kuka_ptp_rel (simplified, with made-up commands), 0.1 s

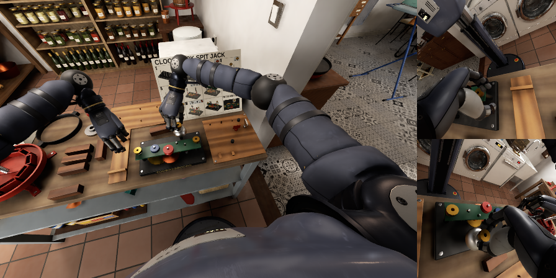R joints 81 12 -85 57 118 -91 -95, 537 -11 942, -1 1 -100, -76 65 1, 24, tips 16 26 125, 24 65 126, 6 67 126, -10 40 66, -21 39 59. L joints 79 38 -82 75 114 -108 -117, 495 219 952, 0 -1 -100, 93 37 -1, 34, tips 15 -22 124, 23 -71 126, 6 -71 125, -10 -40 66, -22 -40 59. Torso joints 701. Base. Camera 120 -21 1402, 55 -16 -82, -28 -96 0

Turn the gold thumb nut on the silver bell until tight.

R: PTP_REL {A1 -0.03, A2 0.02, A3 0.04, A4 -0.03, A5 -0.02, A6 -0.03, A7 -0.05}
R: GRIP(8.8)
R: SET_thumb({thumb_x 0.7, thumb_y 6.2, thumb_z -1.7})
R: SET_middle({middle_x 0.0, middle_y 2.2, middle_z -1.0})
L: PTP_REL {A1 0.01, A2 -0.06, A3 -0.01, A4 -0.04, A5 0.00, A6 -0.01, A7 0.03}
L: GRIP(34.1)
